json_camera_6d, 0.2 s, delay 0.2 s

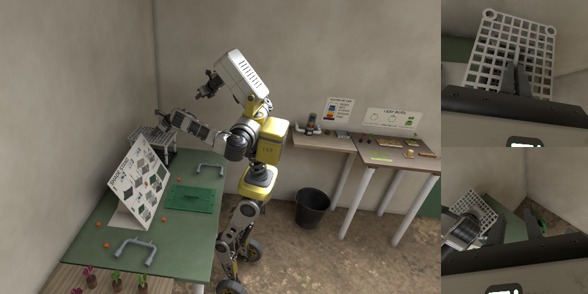R -115 -287 1637, -52 26 81, 74 -33 58, 33. L -396 -85 1703, -73 47 49, 22 -52 82, 5. Base. Camera 1073, 6 -83 -55
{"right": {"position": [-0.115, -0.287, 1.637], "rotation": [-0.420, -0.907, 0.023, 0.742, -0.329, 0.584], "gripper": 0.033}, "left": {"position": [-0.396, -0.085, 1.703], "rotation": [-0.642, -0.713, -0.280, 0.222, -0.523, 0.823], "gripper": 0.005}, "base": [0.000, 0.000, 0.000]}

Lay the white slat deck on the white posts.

{"right": {"position": [-0.115, -0.287, 1.637], "rotation": [-0.420, -0.907, 0.023, 0.742, -0.329, 0.584], "gripper": 0.034}, "left": {"position": [-0.398, -0.069, 1.713], "rotation": [-0.642, -0.713, -0.282, 0.221, -0.524, 0.823], "gripper": 0.000}, "base": [0.000, 0.000, 0.000]}
